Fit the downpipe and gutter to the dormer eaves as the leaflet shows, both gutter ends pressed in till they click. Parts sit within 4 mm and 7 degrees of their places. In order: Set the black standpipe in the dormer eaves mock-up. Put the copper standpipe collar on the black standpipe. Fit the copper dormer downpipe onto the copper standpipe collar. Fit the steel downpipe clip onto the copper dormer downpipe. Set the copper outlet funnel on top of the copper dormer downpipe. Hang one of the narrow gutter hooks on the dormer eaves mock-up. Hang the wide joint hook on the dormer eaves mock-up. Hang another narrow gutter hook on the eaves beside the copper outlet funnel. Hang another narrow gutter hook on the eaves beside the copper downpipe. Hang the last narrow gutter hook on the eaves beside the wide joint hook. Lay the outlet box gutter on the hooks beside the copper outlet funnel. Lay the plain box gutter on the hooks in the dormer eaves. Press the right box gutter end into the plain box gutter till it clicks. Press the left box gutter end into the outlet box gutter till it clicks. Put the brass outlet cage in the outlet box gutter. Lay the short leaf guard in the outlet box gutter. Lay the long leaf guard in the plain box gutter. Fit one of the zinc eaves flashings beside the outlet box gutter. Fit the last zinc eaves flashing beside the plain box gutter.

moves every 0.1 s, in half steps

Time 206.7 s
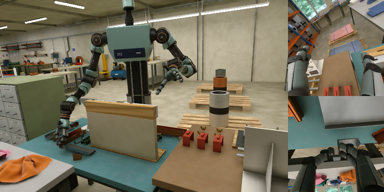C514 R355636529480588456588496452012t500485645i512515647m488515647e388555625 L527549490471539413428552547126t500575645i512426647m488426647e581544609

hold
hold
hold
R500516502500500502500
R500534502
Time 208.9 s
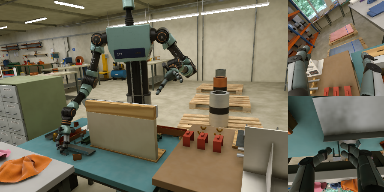C514 R355647529479588457587497451024t500479646i512520647m488521647e391555619 L527549490471539412428552547126t500575645i512426647m488426647e581544609

Rm500502500
Rt500498500
R501496504
R505480511
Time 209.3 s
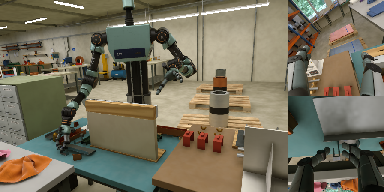C514 R355646530479588457587497451028t500477646i512523647m488522647e391555619 L527549490471539412428552547126t500575645i512426647m488426647e581544609

R507460521
R511448528
R515446528
R511456522
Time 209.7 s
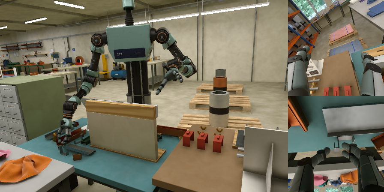C514 R357636535479588457587497451028t500476646i512523647m488522647e389555630 L527549490471539412428552547126t500575645i512426647m488426647e581544609

R506470515
R503486506
hold
hold
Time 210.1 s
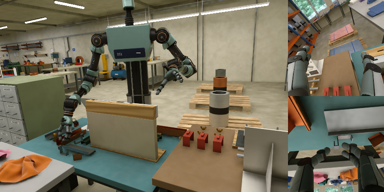C514 R358634536479588457587497451028t500476646i512523647m488522647e389554633 L527550490471539413428552547126t500575645i512426647m488426647e581544609

R500498502
hold
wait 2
R505494493512502498500t500501499i500498499m500498499
R512486483527504495500t500505499i500496499m500496499
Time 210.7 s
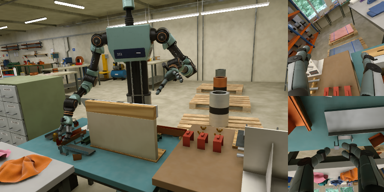C514 R358634536479588458587497451028t500476646i512523647m488522647e389555632 L527549490471539412428552547126t500575645i512426647m488426647e581544609

R524472471540504489500t500501500i500499500m500499500
R535466462544504483500t500503499i500498499m500497499
R541480445536498486500t500499500i500500501m500501500
R540508440519492492500
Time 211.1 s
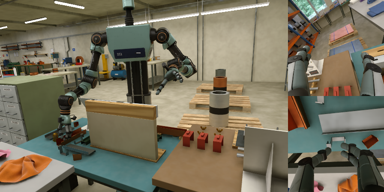C514 R364629528487598485586504450022t500480645i512520646m488520646e392555612 L527550490471539413428552547126t500575645i512426647m488426647e581544609

R530522455500494496500t500499501i500501501m500501501
R514524482488500499500
R502516498488502499500
hold
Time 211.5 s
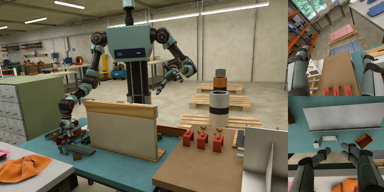C514 R369634522490598483587501451025t500478646i512521647m488521647e395554606 L527549490471539412428551547126t500575645i512426647m488426647e581544609

hold
hold
hold
hold
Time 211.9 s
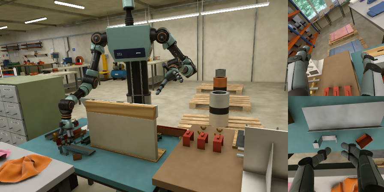C514 R368634522490598482587500451025t500479646i512521647m488521647e395554606 L527550490471539413428551547126t500575645i512426647m488426647e581544609

hold
hold
hold
R500518500498502500500t500504500i500495500m500495500
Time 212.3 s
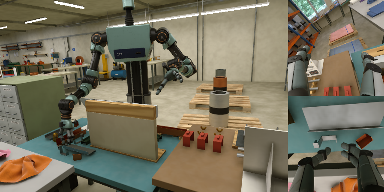C514 R368634522490598482587500451025t500479646i512521647m488521647e395554606 L527549490471539412428552547126t500575645i512426647m488426647e581544609

R500536498t500503499i500496499m500497499
R500544498500502500500t500503500i500496500m500496500
R500540500t500503499i500497499m500497499
R500540502t500506499i500495499m500495499
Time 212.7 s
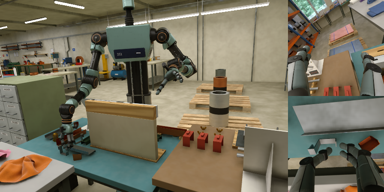C514 R368642521490598482587500450017t500482645i512517647m488517647e396553602 L527550490471539413428551547126t500575645i512426647m488426647e581544609

R500540504t500501500i500498500m500499500
R500532502i500501500
R502524502
hold
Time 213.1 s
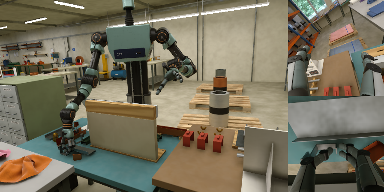C514 R368650521490598482587500450014t500484645i512515646m488515647e396552597 L527549490471539412428552547126t500575645i512426647m488426647e581544609

hold
R500498502
hold
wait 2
Rt500504500i500495500m500495500
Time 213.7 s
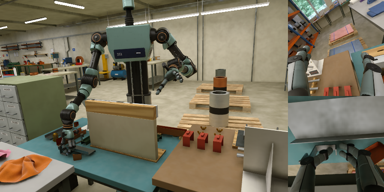C514 R368650521490598482587500450015t500483645i512516646m488515647e397551596 L527549490471539412428552547126t500575645i512426647m488426647e581544609

hold
Rt500504500m500495500
Rt500504500i500495500m500495500
Rt500504500i500495500m500495500
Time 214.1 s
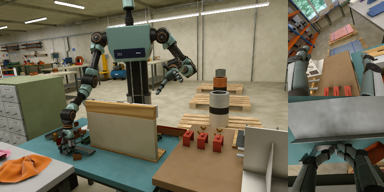C514 R368650521490598482587500450006t500488645i512511647m488510647e397551596 L527549490471539412428552547126t500575645i512426647m488426647e581544609

Rt500504500i500495500m500495500 L500498502
Rt500504500i500495500m500495500
Rt500501500i500499500m500498499
Rt500504498i500498498m500496498
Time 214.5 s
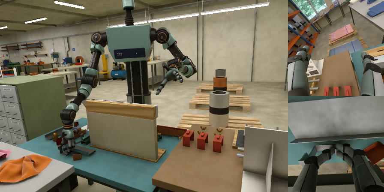C514 R368650521490598482587500450000t500490646i512507647m488507648e397551596 L527550490471539412428551547126t500575645i512426647m488426647e581544609

Rt500506497i500496498m500495497
R500488502i500496498
R500466500t500506498i500495499m500494498
R500454502i500495498m500495498
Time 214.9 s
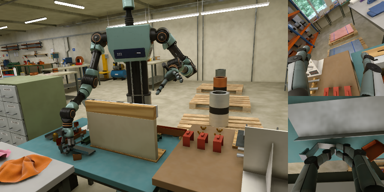C514 R368646521490598482587500450000t500490646i512508647m488506646e397552598 L527550490471539413428551547126t500575645i512426647m488426647e581544609

R500456502t500504498i500496499m500497499
R500472502t500506497
R498486502i500496498
Rt500507497i500495498m500497499
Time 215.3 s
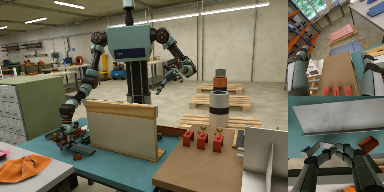C514 R368641521490598482587500450000t500490646i512507647m488506646e396553602 L527549490471539412428552547126t500575645i512426647m488426647e581544609

R500498502t500508497
hold
R496482498498494500500
R489458495496482501500t500507497
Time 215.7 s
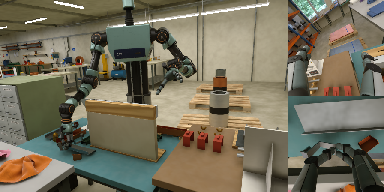C514 R368639521490598481588499453000t500490646i512507647m488506647e396554603 L527550490471539412428551547126t500575645i512426647m488426647e581544609

R479428491493468505500
R473404491493458507500
R469386488493452511500
R469380488492448515500
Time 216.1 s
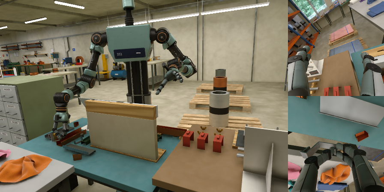C514 R362619518491596473598504482000t500490646i512507647m488506647e389553610 L527549490471539412428552547126t500575645i512426647m488426647e581544609

R471380488494450517500
R471380486494452519500
R474380485492454519500
R473380487491456521500
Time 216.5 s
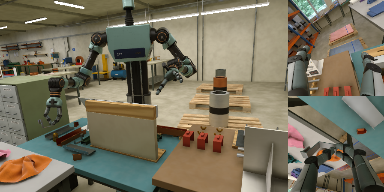C514 R357597515489593465598516512000t500490646i512507647m488506647e379549614 L527550490471539412428552547126t500575645i512426647m488426647e581544609

R475380487491456523500
R475378487491458525500
R477382489493460527500
R479398491495466524500
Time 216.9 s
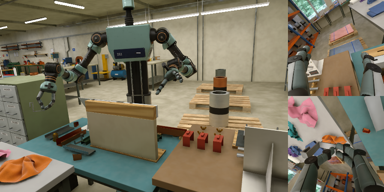C514 R352572512485588456585534539000t500490646i512507647m488506647e368542614 L527549490471539412428552547126t500575645i512426647m488426647e581544609

R485422494496474518500
R490442497496482514500
R496468500497490508500
hold
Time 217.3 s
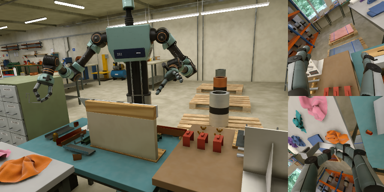C514 R349560511483586451575544550000t500490646i512507647m488506647e362538614 L527549490471539412428552547126t500575645i512426647m488426647e581544609

R500496502
hold
hold
B498503502
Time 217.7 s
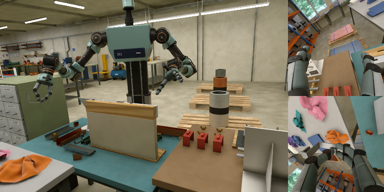C514 R349560511483586451575544550000t500490646i512507647m488506647e362537614 L527549490471539412428552547126t500575645i512426647m488426647e581544609

B491511507
R503496504 B482522515
B473532522
B466540528
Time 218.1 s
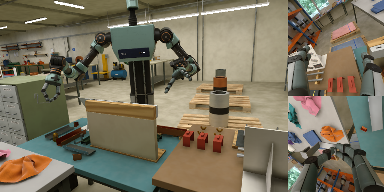C514 R366561511486586451573543553000t500490646i512507647m488506647e371537615 L544550498476539411426552543126t500575645i512426647m488426647e592544618

B461546531
R503496505500500502500 B460548532
Rt500508496m500497499 B462545531
B466540528
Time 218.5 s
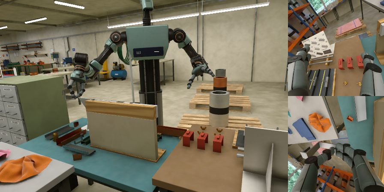C514 R397559515488585449568544559000t500491646i512507647m488506647e395537619 L576549517483539409422551537126t500575645i512426647m488426647e613544642

B473531523
R494502498 B482521515
B492510507
R490504497 B499507503
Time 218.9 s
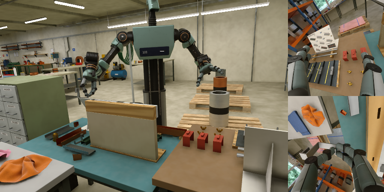C514 R414559518491585448565544562000t500491645i512508647m488506647e407538621 L592549529487539409421551533126t500575645i512426647m488426647e623544655

B501514505
B501527509
B500541513
B500551517
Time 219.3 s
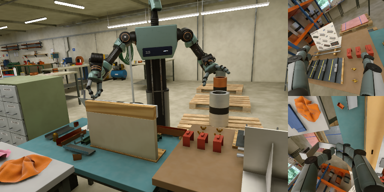C514 R423561514493586449564543564000t500491645i512508647m488506647e418538618 L602549528490539409421552531126t500575645i512426647m488426647e634544657

B499559520
B499565522
B499567522
B499567522
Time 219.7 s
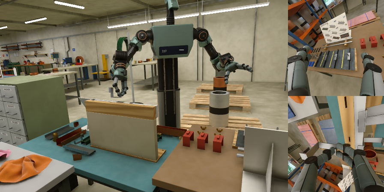C514 R466560510496586448559544568000t500491645i512508647m488506647e447538613 L643550537496539408418551526126t500575645i512426647m488426647e660544665

B499566523
B499563522
B500557519
B500548516
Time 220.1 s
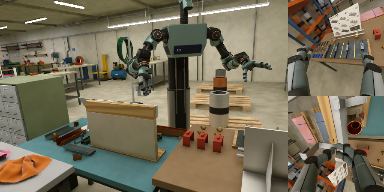C514 R501559508499585448554544571000t500491645i512508647m488506647e476537610 L676550546501539408417551521126t500575645i512426647m488426647e685544675

B500538513
B500526509
B500513505
hold
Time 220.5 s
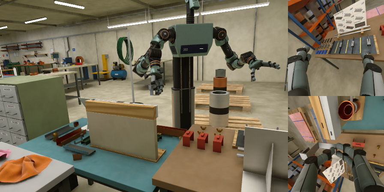C514 R514560508500585448553544573000t500491645i512508647m488506647e489537609 L688550549503539408416551519126t500575645i512426647m488426647e696544680

hold
hold
hold
hold
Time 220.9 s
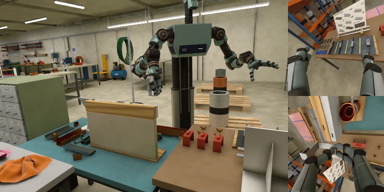C514 R512560508500586448553544573000t500491645i512508647m488506647e489537609 L686549549503539408416552519126t500575645i512426647m488426647e696544680

hold
hold
hold
R497500505
